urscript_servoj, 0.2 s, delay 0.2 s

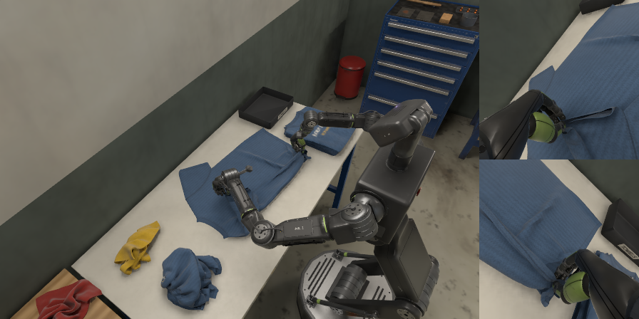R joints 47 46 -52 93 54 -83 35, 492 -264 48, -37 0 -93, 93 2 -37, 2, tips 15 41 122, 21 58 124, 4 60 125, -12 56 122, -28 58 109. L joints 60 29 -58 68 55 -63 9, 633 183 70, -9 3 -100, -93 36 10, 0, tips 15 -42 123, 21 -56 125, 4 -54 125, -12 -51 122, -28 -53 110. Torso joints 437. Base. Camera -40 863 1294, 45 -52 -73, -80 -60 -6
servoj([0.8285, 0.8069, -0.8992, 1.6298, 0.9398, -1.4552, 0.6061]) # right
rq_move(248) # right
set_thumb([0.015, 0.041, 0.122]) # right
set_index([0.021, 0.058, 0.124]) # right
set_middle([0.004, 0.060, 0.125]) # right
set_ring([-0.012, 0.056, 0.122]) # right
set_little([-0.028, 0.058, 0.109]) # right
servoj([1.0526, 0.5099, -1.0050, 1.1795, 0.9613, -1.1007, 0.1616]) # left
rq_move(255) # left
set_thumb([0.015, -0.042, 0.123]) # left
set_index([0.021, -0.056, 0.125]) # left
set_middle([0.004, -0.054, 0.125]) # left
set_ring([-0.012, -0.051, 0.122]) # left
set_little([-0.028, -0.053, 0.110]) # left
set_torso([0.437])
set_base([0.000, 0.000, 0.0000])

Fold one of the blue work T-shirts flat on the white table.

servoj([0.8592, 0.7511, -0.9155, 1.5229, 0.9469, -1.4795, 0.5743]) # right
rq_move(255) # right
set_thumb([0.016, 0.044, 0.121]) # right
set_index([0.021, 0.055, 0.123]) # right
set_middle([0.004, 0.059, 0.124]) # right
set_ring([-0.012, 0.055, 0.122]) # right
set_little([-0.027, 0.058, 0.109]) # right
servoj([1.0693, 0.4170, -1.0026, 0.9580, 1.0115, -1.0137, -0.0191]) # left
set_thumb([0.016, -0.048, 0.121]) # left
set_index([0.020, -0.050, 0.123]) # left
set_middle([0.004, -0.053, 0.124]) # left
set_little([-0.027, -0.053, 0.109]) # left
